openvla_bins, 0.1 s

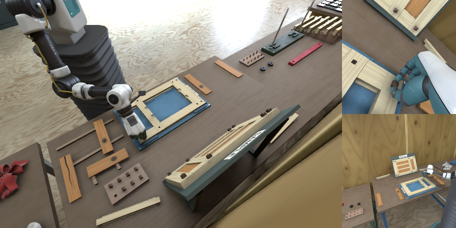R -138 105 808, 6 61 79, 56 63 -53, 5, tips 16 33 124, 16 62 124, 7 45 63, -10 43 56, -22 42 51. Base. Camera 1560, -6 -61 -79

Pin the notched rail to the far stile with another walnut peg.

126 128 123 128 128 128 15 128 126 128 128 128 128 128 128 130 128 127 129 128 127 129 128 128 128
